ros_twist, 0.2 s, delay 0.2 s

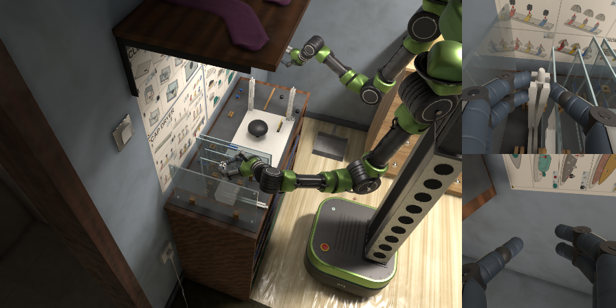R 656 -413 1048, 88 -33 -33, 35 1 94, 36, tips 0 -27 145, 12 26 146, -12 26 146. L 657 354 1025, 90 1 -43, 1 -100 -1, 16, tips 0 17 145, 12 -16 146, -12 -16 146. Base. Camera 323 1136 2105, 24 -60 -76, -93 -36 0

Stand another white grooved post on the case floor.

right_twist: {linear: {x: 0.000, y: 0.000, z: 0.000}, angular: {x: 0.00, y: 0.00, z: 0.00}}
right_gripper: {position: 0.036}
right_thumb: {thumb_x: 0.000, thumb_y: 0.000, thumb_z: 0.000}
right_index: {index_x: 0.000, index_y: 0.000, index_z: 0.000}
right_middle: {middle_x: 0.000, middle_y: 0.000, middle_z: 0.000}
left_twist: {linear: {x: 0.000, y: 0.000, z: 0.000}, angular: {x: 0.00, y: 0.00, z: 0.00}}
left_gripper: {position: 0.001}
left_thumb: {thumb_x: 0.000, thumb_y: 0.000, thumb_z: 0.000}
left_index: {index_x: 0.000, index_y: 0.000, index_z: 0.000}
left_middle: {middle_x: 0.000, middle_y: 0.000, middle_z: 0.000}
cmd_vel: {linear: {x: 0.000, y: 0.000}, angular: {z: 0.00}}
